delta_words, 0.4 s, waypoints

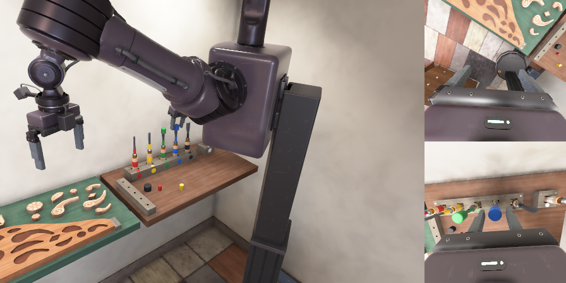R -129 553 1314, -15 97 16, 72 0 70, 47. L -349 365 623, 0 100 0, 36 0 93, 110. Base. Camera 765, 4 43 90, 100 -9 0

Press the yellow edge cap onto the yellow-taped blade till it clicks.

R right 16 up 20 near 24 tipaway 0 close 9 L right 0 tipaway 0 B500500500
